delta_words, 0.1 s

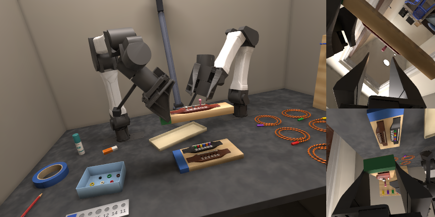R -25 198 491, 63 78 5, -14 6 99, 54. L 89 166 536, -17 -14 -98, 89 40 -21, 46. Camera 1194, -5 33 94, 99 15 0

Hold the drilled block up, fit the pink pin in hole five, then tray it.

R tipaway 0 close 10 L up 1 away 8 ccw 1 tipleft 8
